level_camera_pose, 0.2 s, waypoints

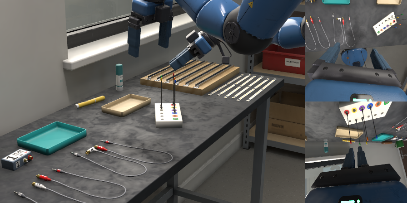R 68 420 1535, -77 63 1, -2 0 -100, 14. L -10 293 1240, -9 98 16, 71 -5 70, 94. Camera 582, 0 33 94, 100 0 0
R517605634423563501498500400014 L497573560491598516571495570094

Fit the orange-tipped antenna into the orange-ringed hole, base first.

R517604628423563501499500400014
